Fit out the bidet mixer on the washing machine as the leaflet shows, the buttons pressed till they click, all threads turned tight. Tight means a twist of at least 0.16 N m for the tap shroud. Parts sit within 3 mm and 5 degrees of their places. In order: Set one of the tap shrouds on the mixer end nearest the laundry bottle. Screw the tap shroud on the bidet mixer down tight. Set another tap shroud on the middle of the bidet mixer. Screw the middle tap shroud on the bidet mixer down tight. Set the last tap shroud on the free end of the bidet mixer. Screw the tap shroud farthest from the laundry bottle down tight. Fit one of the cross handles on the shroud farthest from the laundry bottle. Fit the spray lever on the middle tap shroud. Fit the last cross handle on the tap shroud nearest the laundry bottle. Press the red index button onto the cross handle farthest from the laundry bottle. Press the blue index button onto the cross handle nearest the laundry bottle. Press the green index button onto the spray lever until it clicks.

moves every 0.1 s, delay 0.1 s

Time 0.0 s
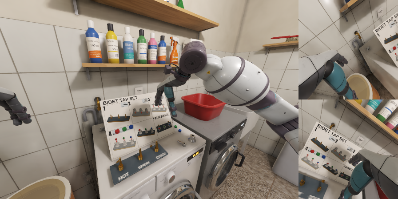C519 R522549364500600501459500591119t521486652i530630654m506630655e632551325 L402544308500600500542500409119t522514652i530370654m506370654e344536204 E475518

hold
R501503501498501503500t500503501i500497501m500496500
R503507502494503508500t500507501i500493501m500493500
R506511502488507515500t500510501i500490501m500490500
R509514502483510522500t500510500i500490500m500490500
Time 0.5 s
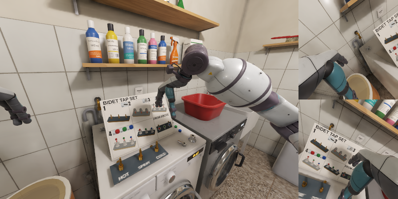C519 R522551364492600495461502592112t521492653i530623655m506625654e635552323 L402544308500600500542500409119t522514652i530370654m506370654e344536204 E475518

R510510502479514528500t500510500i500491500m500489500
R511502501475518534500t500510500i500490500m500489500
R511493500474520536500t500511500i500490500m500489500
R512484502474521536500t500511500i500490500m500490500
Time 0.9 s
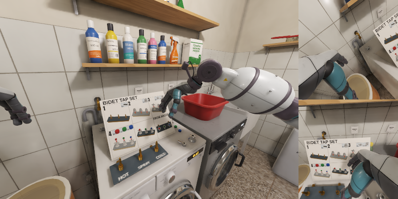C519 R524553364449581471478520595085t521505653i530610655m506611654e649553308 L402544308500600500542500409119t522514652i530370654m506370654e344536204 E475518

R513475505474521537500t500511500i500490500m500490500
R516468509473522538500t500503500i500499500m500499500
R519464512473521538500t501513499i500493499m500495499e524473453
R522463514474520537500t499500500i500498500m500497500e518479459
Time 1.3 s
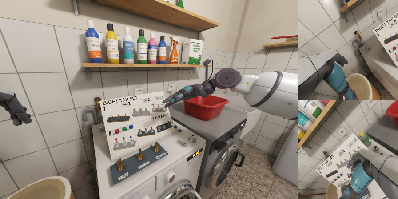C519 R528540366409530472488547588067t521515653i530602655m506602654e664544287 L402544308500600500542500409119t522514652i530370654m506370654e344536204 E475518

R526462518474520537500t499500500m500499500
R529462521472519537500t500497500i500501500m500499500
R532463523472517538500i500499500m500499500
R535465525471517539500
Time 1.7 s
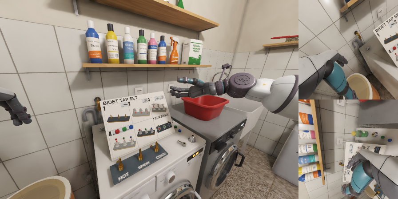C519 R539521375404471498478569569061t521518653i530599655m506599654e670537272 L402544308500600500542500409119t522514652i530370654m506370654e344536204 E475518

R537470528471516539500
R537475529471514539500
R533482527474511535500
R527490524477508530500
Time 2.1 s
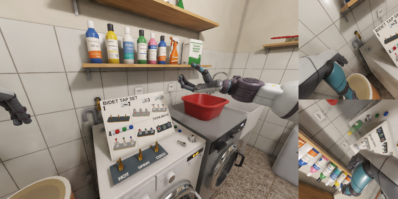C519 R556507388437432537449573546060t522518653i530598655m506598654e672540266 L402544308500600500542500409119t522514652i530370654m506370654e344536204 E475518

R523494522479507527500
R520496521480507524500
R518499521482506522500
R516502521482506522500e496512511
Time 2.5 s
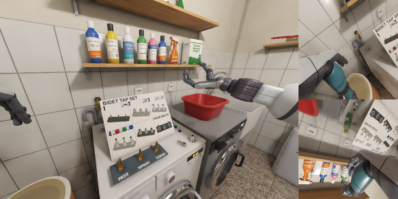C519 R567504399469429564427560532060t522518653i530598655m506598654e672547268 L402544308500600500542500409119t522514652i530370654m506370654e344536204 E475518

R515503523481506524500e496506512
R514509528476506527500e494500516
R513515534471507531500
R507523540466508534500
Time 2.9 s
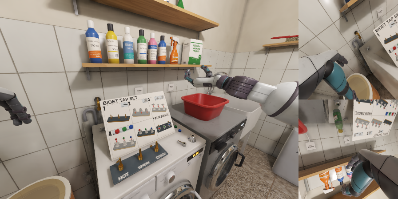C519 R575508411499448585410538523060t522518653i530598655m506598654e670549273 L402544308500600500542500409119t522514652i530370654m506370654e344536204 E475518

R501529543463509533500
R492533543462509530500
R486535542461509527500
R479537541458509524500
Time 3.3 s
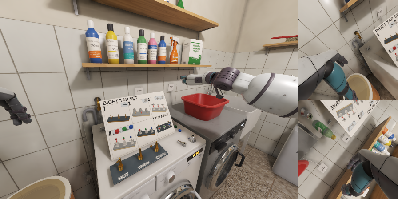C519 R576523429524504597403504524060t522518653i530598655m506598654e663546288 L402544308500600500542500409119t522514652i530370654m506370654e344536204 E475518

R474539540455508522500e457480558 Le499500500
R471537537455507518500e450478557
R471532532457505514500e445479555
R475528524460502511500
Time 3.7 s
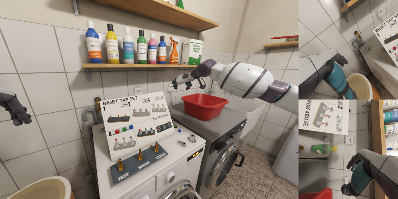C519 R565542445523568570407495536060t522518653i530598655m506598654e646538312 L402544308500600500542500409119t522514652i530370654m506370654e344536204 E475518

R480522518465501510500
R485521515468500509500
R490520512471499509500
R494518509474498509500
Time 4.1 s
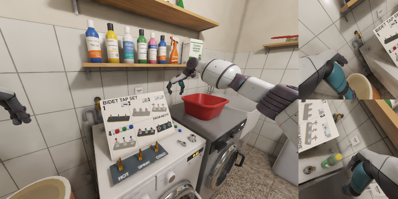C519 R557553451510596526407500537060t522518653i530598655m506598654e622533331 L402544308499600500542500409119t522514652i530370654m506370654e344536205 E475518

R498513506481498507500
R500508503488498505500
R501503500494499502500
R501501499
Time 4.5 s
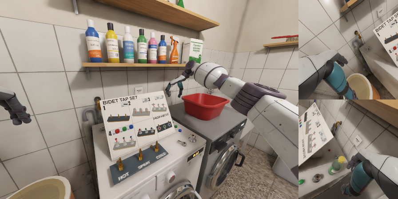C519 R555558451500600501406499534060t522518653i530598655m506598654e604532340 L402544308500600500542500409119t522514652i530370654m506370654e344536204 E475518

hold
hold
hold
hold
R505504494500498500500t500503500i500497500m500497500
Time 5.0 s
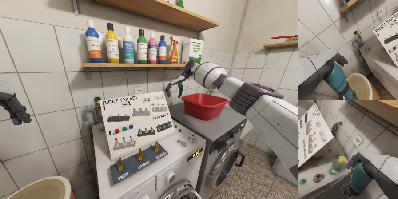C519 R555558451500600500406500534060t522518653i530598655m506598654e602532341 L402544308500600500542500409119t522514652i530370654m506370654e344536205 E475518

R511508487499496501500t500505500i500495500m500495500
R518513481499494501500i500495500e527508489
R520516477500492500500t500504500i500496500m500496500e531510486
R516517477500490500500t500502500m500499500e526509488
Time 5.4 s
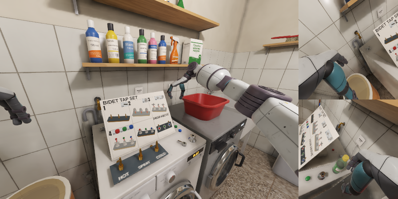C519 R559562446500600500404500529052t522522653i530593655m506594654e609535338 L402544308500600500542500409119t522514652i530370654m506370654e344536204 E475518

R508517479499490501500t500510499i500493499m500497500
R500520479499488501500t499501500i500499500m500499500
R495523477500486500500t500504500i500497500m500498500
R486526479499485500500t500497500i500503500m500501500
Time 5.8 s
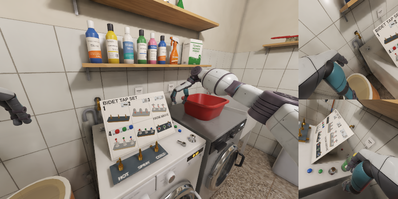C519 R563570437500600500401500514041t522528653i530588654m506591654e619540334 L402544308500600500542500409119t522514652i530370654m506370654e344536205 E475518

R478527483499485500500t500498500
R472526489499487500500m500501500
R471523495499490500500
R473520498499492501500e485504508
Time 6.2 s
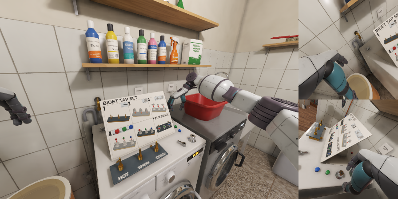C519 R555581430500600500400500493046t521525653i530591654m506592654e619545334 L402544308500600500542500409119t522514652i530370654m506370654e344536205 E475518

R477519499500494501500e487503508
R487516499500496500500e492506504
R495515499e497508501
R500509500e501503499
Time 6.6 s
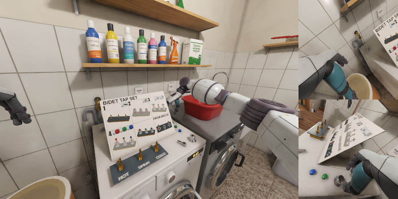C519 R545589429500600500401500483046t521525653i530591654m506592654e613547337 L402544308500600500542500409119t522514652i530370654m506370654e344536205 E475518

hold
hold
hold
R500508496
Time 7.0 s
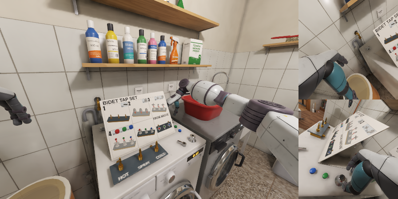C519 R545591429500600500401500483046t521525653i530591654m506592654e613548337 L402544308500600500542500409119t522514652i530370654m506370654e344536205 E475518

R500517493
R501522494
R500521497
R500518499
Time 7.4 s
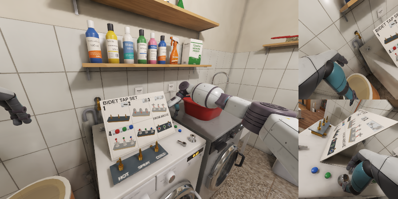C519 R545597427500600500401500483046t521525653i530591654m506592654e616551336 L402544308500600500542500409119t522514652i530370654m506370654e344536205 E475518

R500513500
R500506500
hold
hold
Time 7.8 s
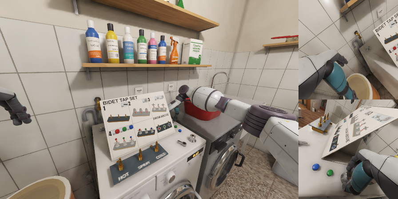C519 R545603427500600499401500483046t521525653i530591654m506592654e616553335 L402544308500600500542500409119t522514652i530370654m506370654e344536204 E475518

hold
Rt500501500i500499500m500499500
Rt500504500i500496500m500495500
hold
Rt500504500i500496500m500495500
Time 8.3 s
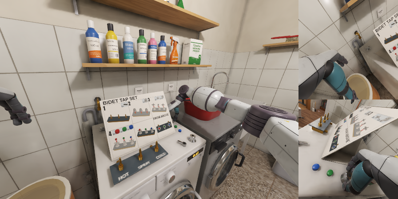C519 R545602427500600499401500483041t521528653i530588654m506589654e616553335 L402544308500600500542500409119t522514652i530370654m506370654e344536205 E475518

Ri500496500m500496500
Rt500503500i500496500m500496500
Ri500496500m500496500
Rt500503500i500496500m500495500
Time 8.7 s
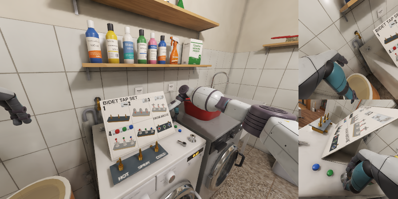C519 R545602427500600500401500483032t522531653i530584654m506583654e616553335 L402544308500600500542500409119t522514652i530370654m506370654e344536205 E475518

Rt500503500i500496500m500496500
Rt500503500i500496500m500495500
Rt500499500i500496500m500495500
Ri500501500m500495500
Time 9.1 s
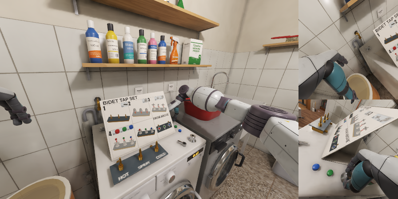C519 R545602427500600500401500483026t522533653i530580655m506578654e616553335 L402544308500600500542500409119t522514652i530370654m506370654e344536205 E475518

Rt500505499i500498499m500500499
Rt501515497i500492498m500499499
Rt501519496i500489497m500497498
Rt501516496m500495498
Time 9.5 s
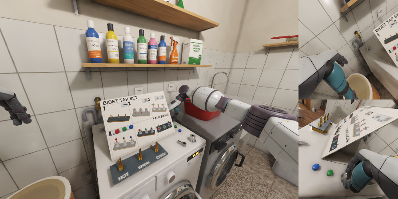C519 R545602427500600500401500483024t522534653i530578654m506577654e616553335 L402544308500600500542500409119t522514652i530370654m506370654e344536205 E475518

R500499500t501516496m500494498
R500492500501500500500i499489497
R501483500
R505479500500503500500
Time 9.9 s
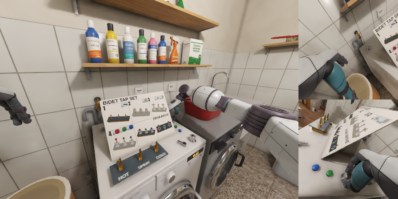C519 R545600426500600500401500483023t521535653i530578654m505577654e617553335 L402544308500600500542500409119t522514652i530370654m506370654e344536204 E475518

R510479500500505500500t502517496e509489495
R514479497500505500500t502519495i500487496m501494498
R516478492500504500500t503521494i500485495m501493497
R520476486t503522494m501492497
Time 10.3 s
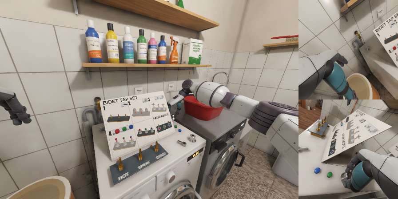C519 R550591426500600500401500489022t521535653i530578655m505577654e620549333 L402544308500600500542500409119t522514652i530370654m506370654e344536204 E475518

R521473480500499501500
R516470472500493501500i499485495
R508470466500487500500e515489489
R492474461499481499500
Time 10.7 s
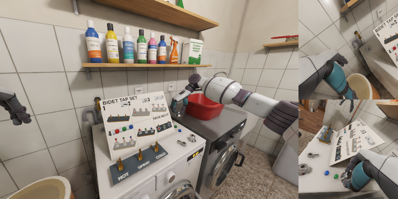C519 R557579416499600501401499484022t522535653i530578655m506577654e629546327 L402544308500600500542500409119t522514652i530370654m506370654e344536205 E475518

R477479457499477499500
R466486455499474500500
R461490453499472500500e488498509
R459495451498470500500e484499511
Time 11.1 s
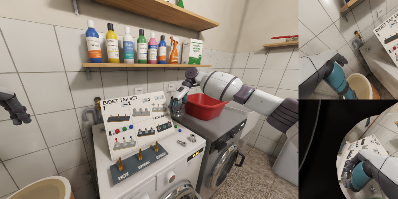C519 R547571397499600502413500452022t522535653i530578654m506576654e631544326 L402544308500600500542500409119t522514652i530370654m506370654e344536205 E475518

R458499450498469500500e480499514
R459503450499468500500e477501516
R459506450499468499500e477502515
R459506450499468500500e471501518
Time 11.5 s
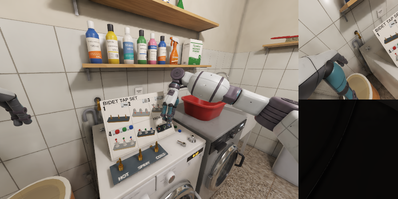C519 R530572376499600502443501418022t522535653i530578654m506577655e624544331 L402544308500600500542500409119t522514652i530370654m506370654e344536205 E475518

R460506451498468500500e469502518
R464505455498471500500e469503517
R469505461499475500500e470502515
R478505473499482500500e477503511
